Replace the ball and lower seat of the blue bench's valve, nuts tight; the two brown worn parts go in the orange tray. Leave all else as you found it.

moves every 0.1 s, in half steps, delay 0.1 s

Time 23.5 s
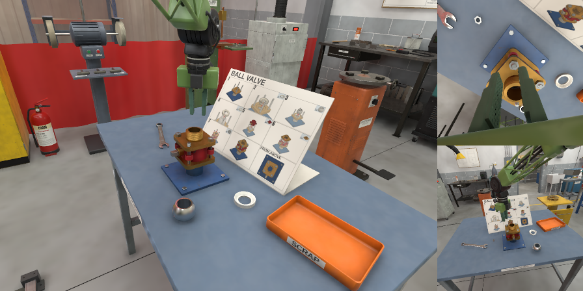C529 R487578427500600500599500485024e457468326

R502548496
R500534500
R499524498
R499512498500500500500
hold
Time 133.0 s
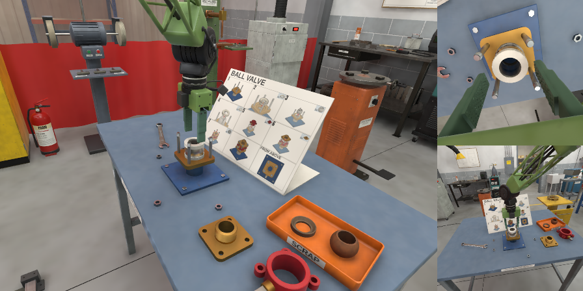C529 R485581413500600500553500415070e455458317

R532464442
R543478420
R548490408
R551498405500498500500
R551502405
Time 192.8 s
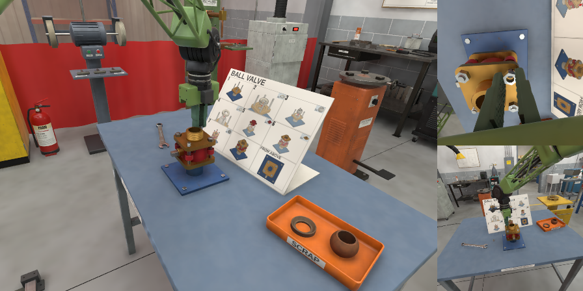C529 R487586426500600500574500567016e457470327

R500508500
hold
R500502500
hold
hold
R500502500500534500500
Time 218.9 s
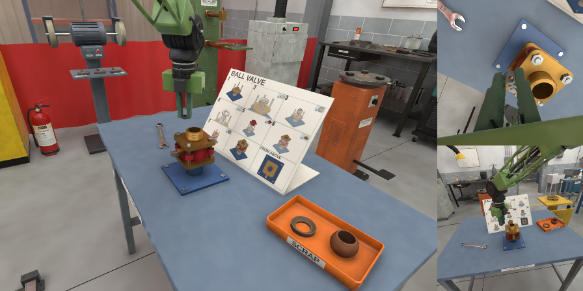C529 R477578425500600500600500496016e451464324

R511480444500422500500
R511484444499422498500
R511490444499420498500
R509494445500420500500
R510502447498424501500
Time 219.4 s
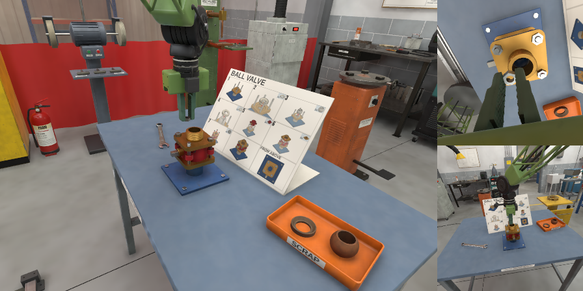C529 R480574410500600501577499564016e452453313

R510508450498430501500
R508518462500450500500
R503528479500470500500
R501536492
R500538497499496498500
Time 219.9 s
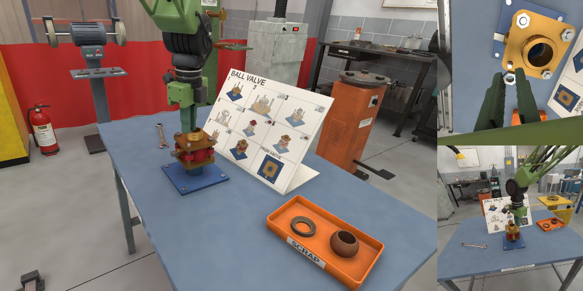C529 R482580402500600500546500589016e454451311

R500532500
R498522501500500500500
R500510500
hold
hold
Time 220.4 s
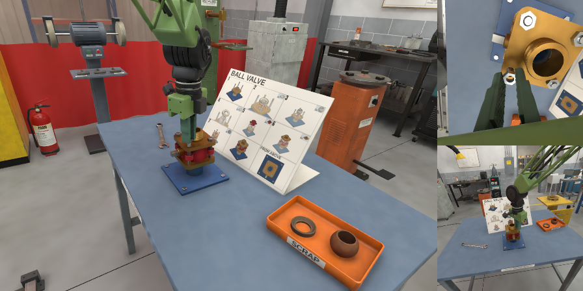C529 R482585402500600500545500589016e454453313

hold
R500500500
R500504500
R500508500
R500508500
R500508500
R500508500
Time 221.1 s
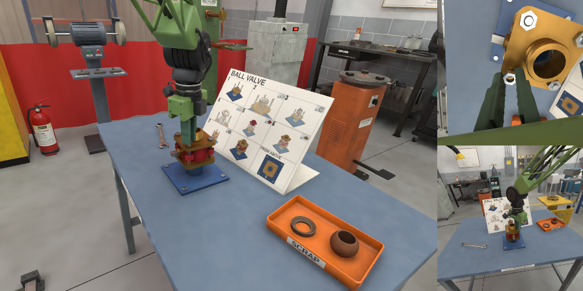C529 R482586401500600500546500589016e454454313

hold
R500502500
hold
hold
R500502500500534500500
R500502500500566500500
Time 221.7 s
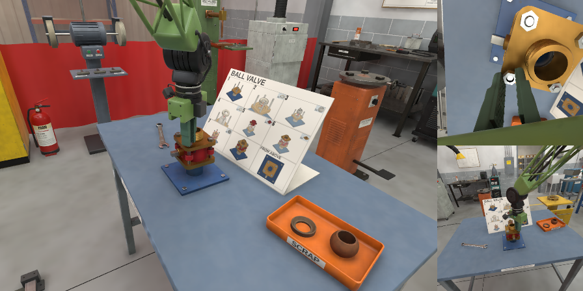C529 R482587402500600500548500588016e454454314

R500502500500580500500
R500502500500582500500
R500502500500582500500
R500502500500582500500
R500502500500580500500
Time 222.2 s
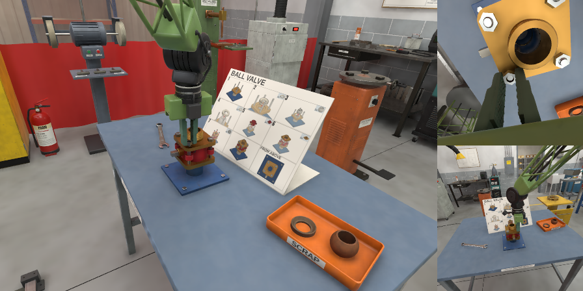C529 R482587402500600500595500533016e454454314

R500502500500580500500
R500502500500572500500
R500502500500542500500
hold
hold
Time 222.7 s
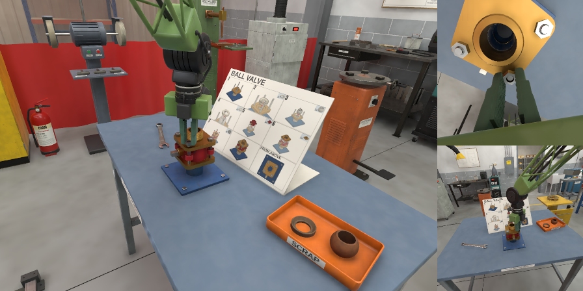C529 R482587402500600500597500477016e454454314

R500502500500500500510
R500502500500500500505
hold
R506500508
R514500520
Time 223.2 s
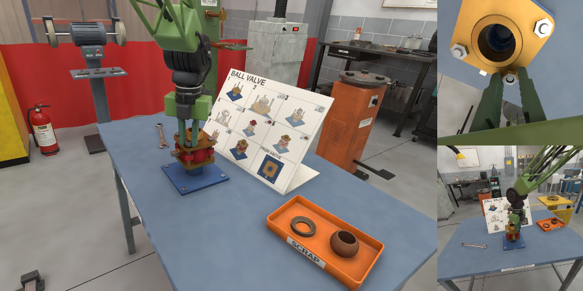C529 R482587402500600500597500477021e455455314

R508502522
R493502514
R480500483
R477498451
R489500449
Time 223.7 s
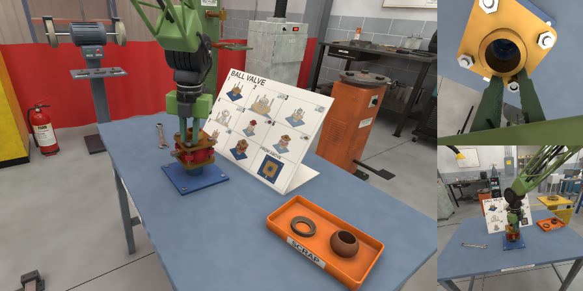C529 R482588402500600500597500477023e454453313

R505500472
R520502512
R521500547
R510500552
R496502529
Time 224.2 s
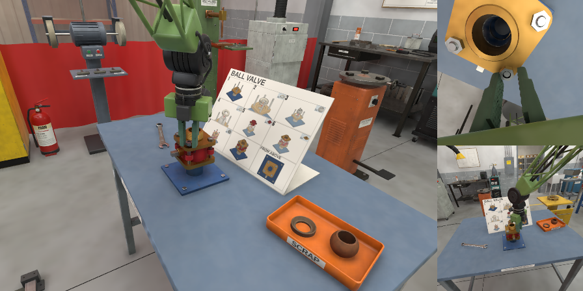C529 R483588403500600500597500478021e455456315

R481500487
R479500453
R488500448
R507500471
R519502513
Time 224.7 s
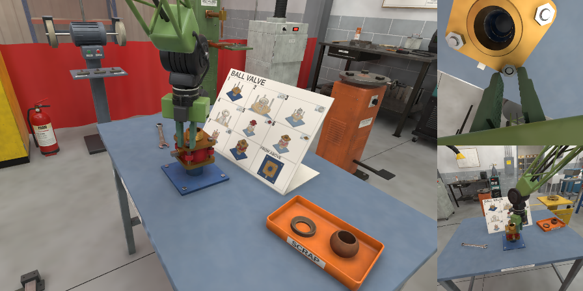C529 R481588397500600500597500477021e454452311

R521502547
R511502554
R496502529
R481500487
R479500453
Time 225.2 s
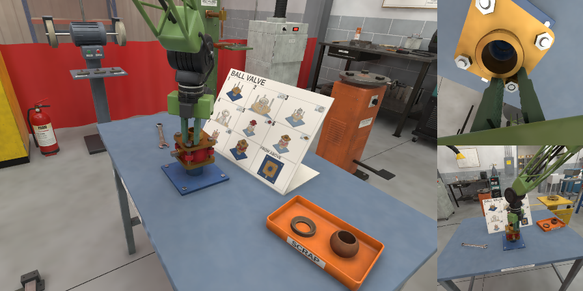C529 R482588405500600500597500477022e454456315

R489500449
R508498472
R522502513
R520502549
R508502553
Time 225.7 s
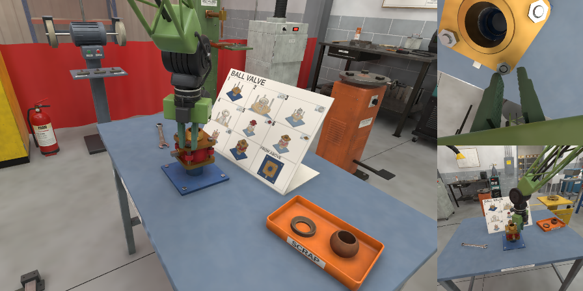C529 R482588400500600500597500478022e455455314

R496502529
R480498485
R480500451
R488500448
R508500472
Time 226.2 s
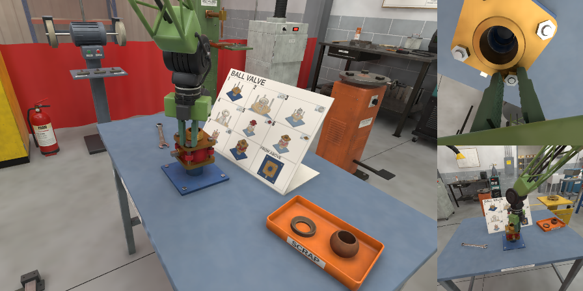C529 R481588400500600500597500477022e454454313

R519500513
R520500549
R509502555
R496502529
R482500491
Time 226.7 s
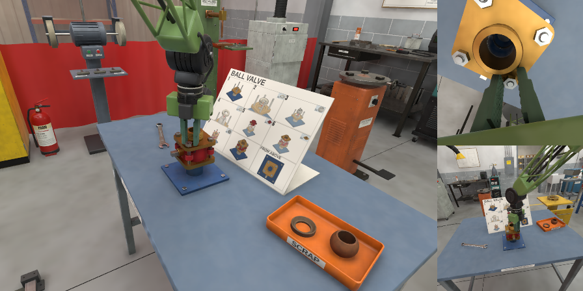C529 R483589405500600500597500477021e455457316

R482500460
R493500457
R506498476
R518500509
R517500536
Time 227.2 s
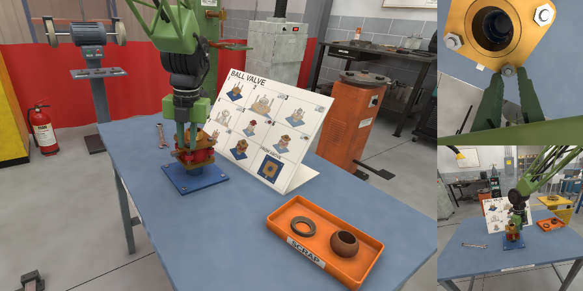C529 R482588399500600500597500477023e455454313

R511502541
R494502524
R490502498
R495500481
R502500480
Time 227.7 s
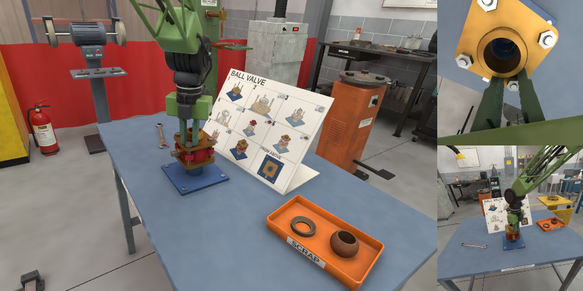C529 R482589404500600500597500477021e455455315

hold
hold
R499500498
hold
R505500506
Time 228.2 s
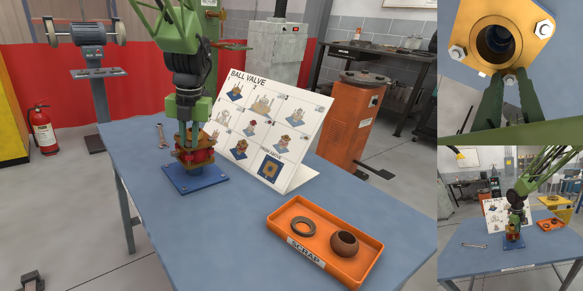C529 R482589401500600500597500477021e455455314

R513500518
R505500519
R492500512
R483500488
R483500464
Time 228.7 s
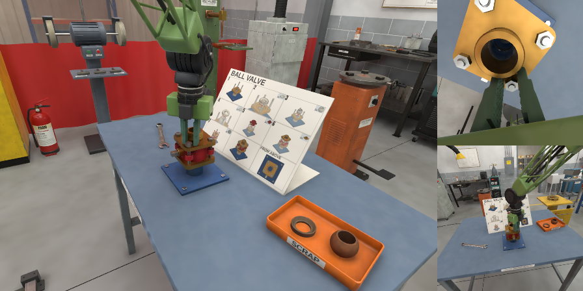C529 R482588404500600500597500477022e454456315

R492500460
R508500478
R516500510
R517500536
R509502539
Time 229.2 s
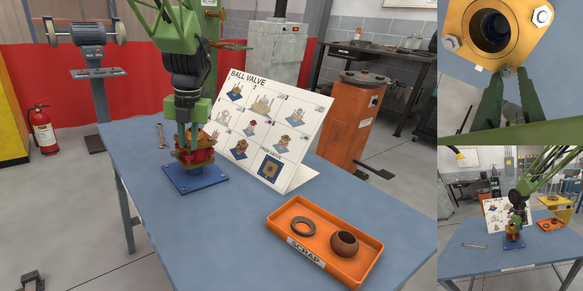C529 R482588401500600500597500478022e455455314

R492500522
R485500492
R482498463
R494500461
R506498476
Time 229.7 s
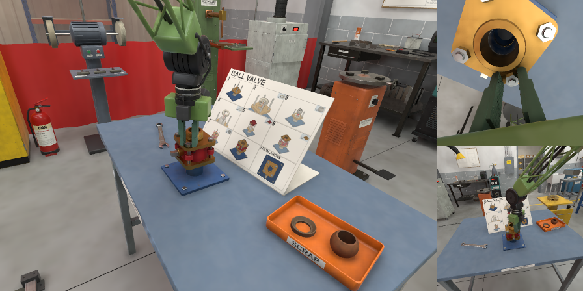C529 R481589400500600500597500477022e454453313

R513502503
R505500519
R502500522
R499500508
hold
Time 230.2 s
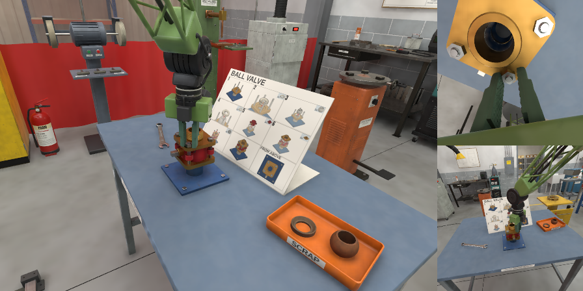C529 R482589401500600500597500477021e455455314

hold
R500488500
R500474500
R500456500
R501446502
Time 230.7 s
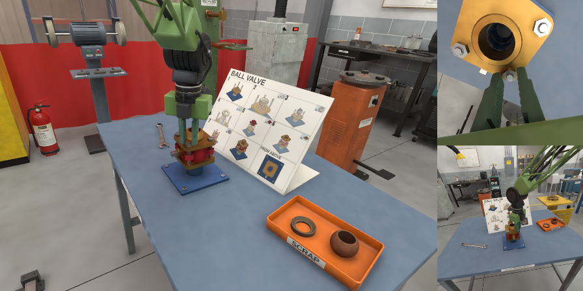C529 R482585401500600500597500477021e454452312

R500452500
R500470500
R500488500
hold
hold
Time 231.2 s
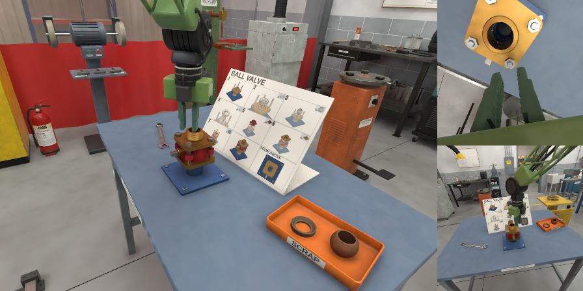C529 R482576401500600500597500477021e453450309

hold
B502502500
B506510498
B512522496
B519533495
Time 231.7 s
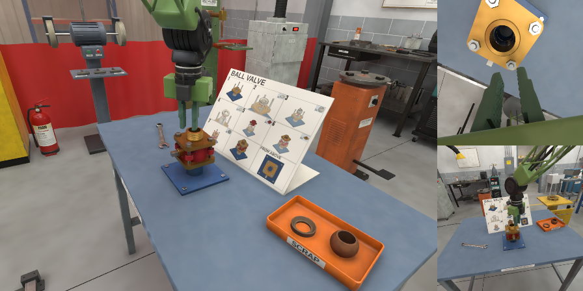C529 R481576405500600500597500477021e451450313

B525542493
B528549492
B530554491
B531556491
B531556491
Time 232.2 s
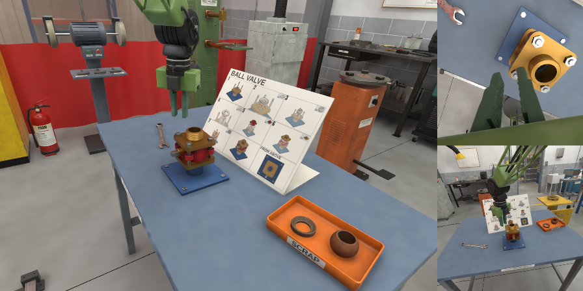C529 R471576429500600500597500474021e439450337

B529553491
B525548492
B520540493
B516530495
B510519497
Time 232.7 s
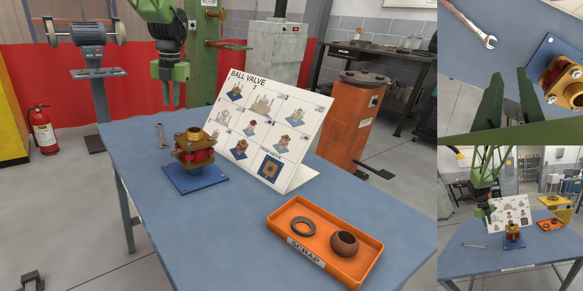C529 R463576449500600500596500471021e428450359

B504508499
hold
hold
hold
hold
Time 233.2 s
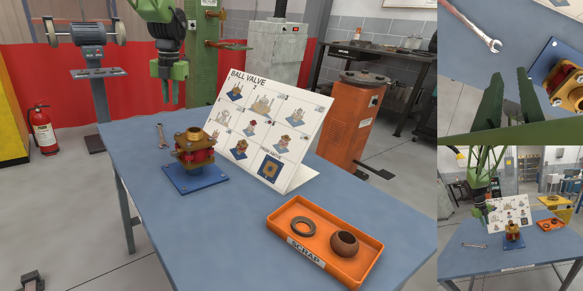C529 R462576451500600500596500471021e427450361

hold
hold
R497500505500514500521
R493500511500530500500
R487500519500552500500
R484500524500570500500
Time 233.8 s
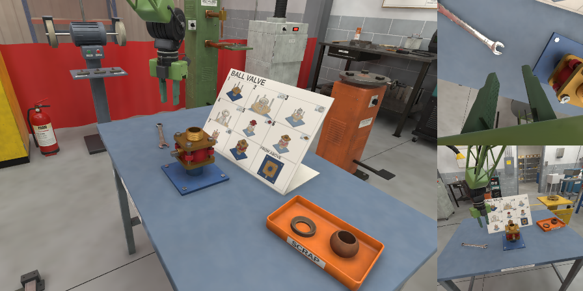C529 R461576453500600500587500451042e427450362

R482502528500578500500
R485504528500578500500
R483506527500578500500
R482508528500578500500
R480510529500578500500
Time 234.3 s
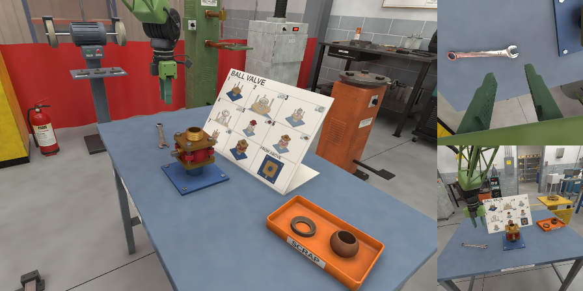C529 R456577460500600500533500406042e424454367

R482514528500578500500
R482518528500580500500
R483520530500580500500
R482524528502580499500
R482528528502578499500
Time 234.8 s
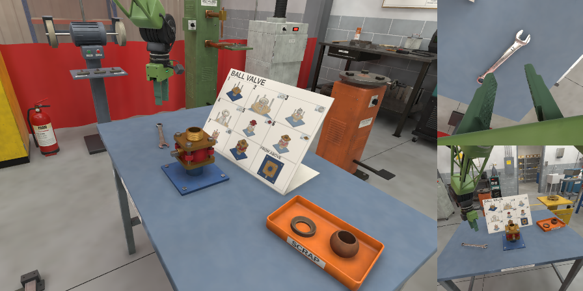C529 R451582468500600500461500408042e422460373

R482534528500576500500
R485540528500576500500
R485546523500570500500
R485552523503562500500
R488556520503552500500
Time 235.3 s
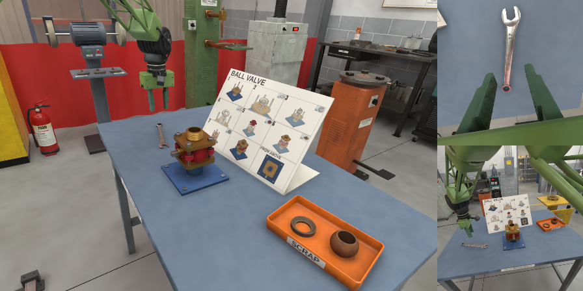C529 R446593475500600500412500452042e421468381

R490558513500540500500
R495552509500524500500
R498542504500512500500
R500524500
hold
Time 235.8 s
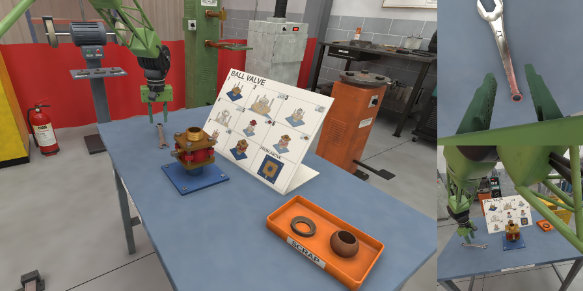C529 R445605477500600500404500471042e421475386

hold
hold
R504506502500500500486
R505514503500502500500
R505536503
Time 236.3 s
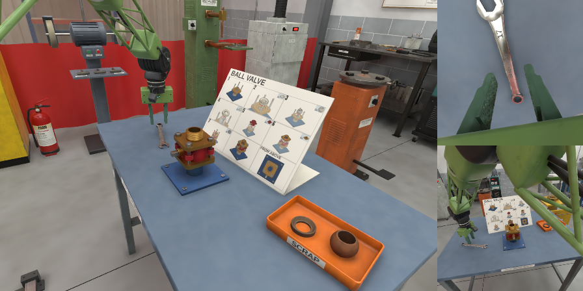C529 R446607477500600500404500472030e421476387

R504554502
R504558502
R503546500
R500532500
R500522500
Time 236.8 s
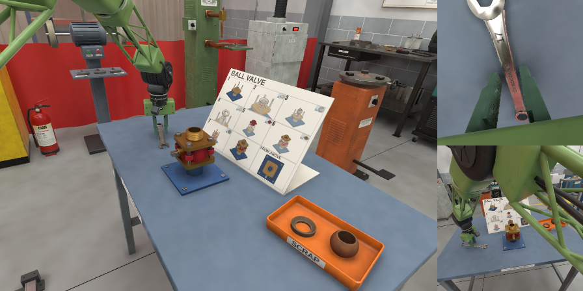C529 R446619478500600500404500472028e423483391

hold
R500502500
R500500500500502500472
hold
hold
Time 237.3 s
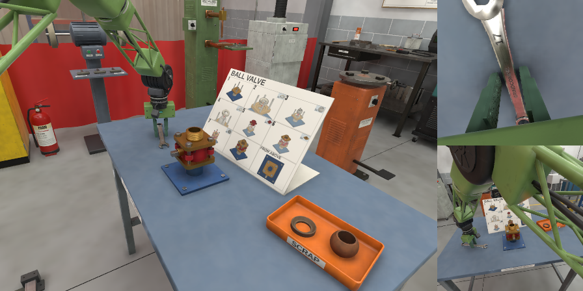C529 R446620478500600500404500473019e423484391

hold
hold
hold
hold
hold
R499482498500498500500
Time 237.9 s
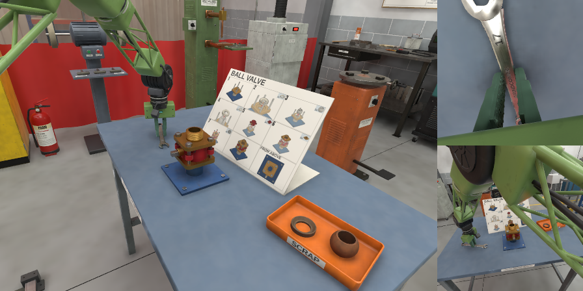C529 R446620478500600500404500473017e423484391

R500462497
R501436492500494500500
R503424482500486500500
R503418469500476500500
R504422458500470500500
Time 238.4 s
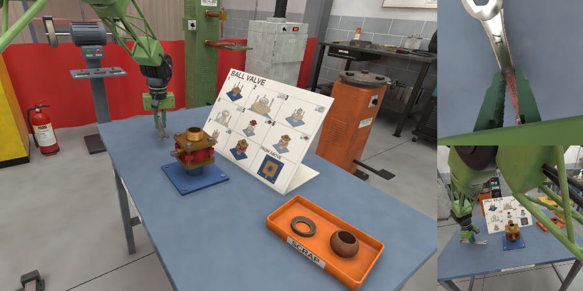C529 R447609476500600500405500468017e422476386

R505428446500460500500
R507430434500452500500
R510432424498444501500
R510440416497440500500
R511448410497434500500
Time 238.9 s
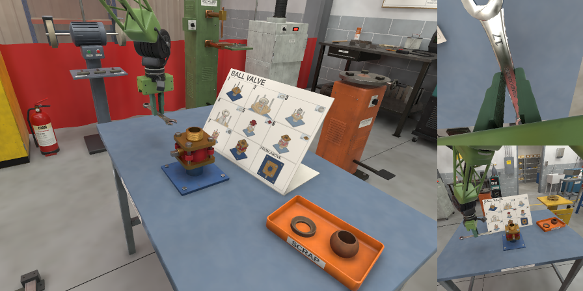C529 R449588458500600500429500429017e422454367

R510452406500430500500
R512460402500428500500
R512464399498426501500
R510472400497426500500
R512478399499426498500
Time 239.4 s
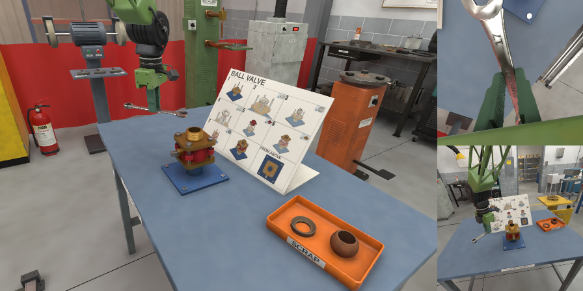C529 R452577432500600501488501401017e422437348

R512482399499426498500
R512486399498426501500
R512492402498426501500
R510498403499426498500
R511504410499434498500
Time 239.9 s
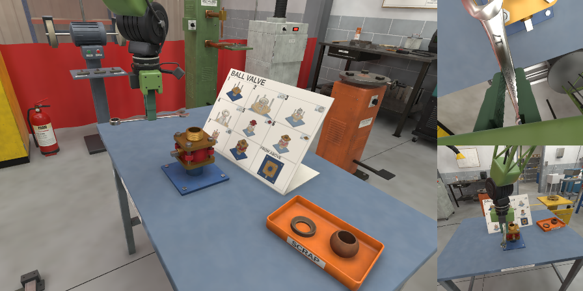C529 R456573406500600501554501416017e422427330

R508512423498444501500
R506524448498460501500
R502540475499480498500
R502548493499494498500
R500546500
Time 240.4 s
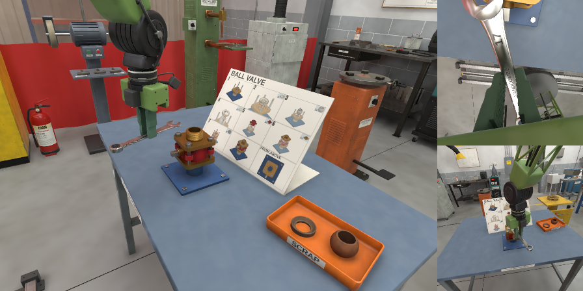C529 R458580391500600500581500442017e425427329

R500534500
R500524500
R500514500
hold
hold
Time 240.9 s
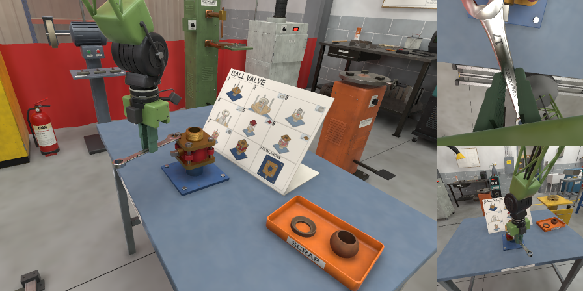C529 R458588391500600500581500442017e427430333

hold
hold
R503500503
R505500506
R505500506
R502500506
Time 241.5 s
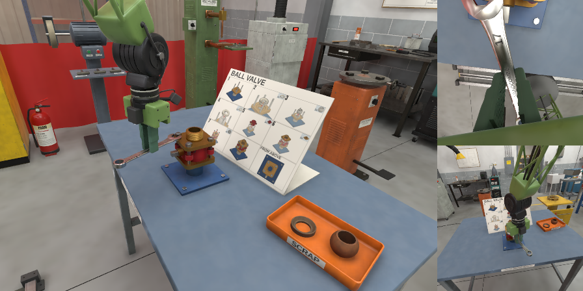C529 R458588392500600500581500442017e428430333

R501500507
R501500510
R503500513
R503500510
R503500510
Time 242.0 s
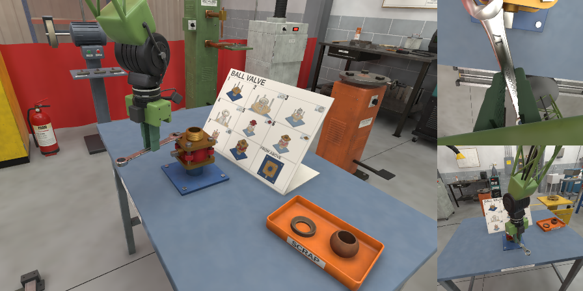C529 R459588394500600500581500441017e428431334

R503500510
R503502510
R505500509
R504500507
hold
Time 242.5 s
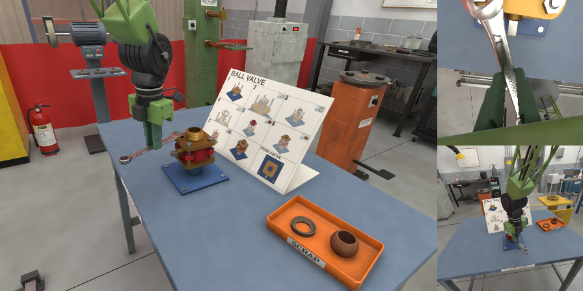C529 R460588397500600500581500442017e428432336

hold
R495500507500508500500
R489500512500518500500
R484502516502526499500
R481500521503534500500
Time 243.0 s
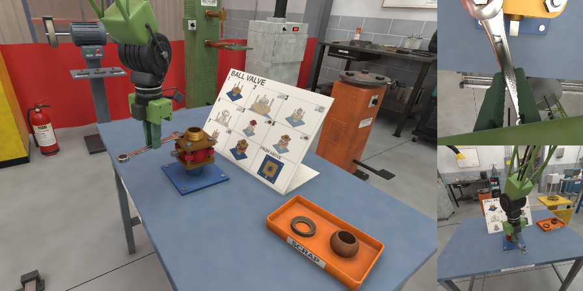C529 R458588398500600499576499435017e427432337

R478498526501540502500
R479500528501540502500
R482500531503540500500
R483500533503540500500
R486500533503540500500
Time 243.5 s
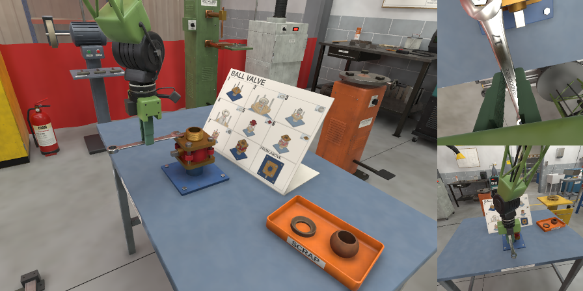C529 R453588404500600499549499413017e424433340

R487500534503540500500
R490500537503542500500
R492500538503542500500
R495500538503542500500
R496500539503542500500
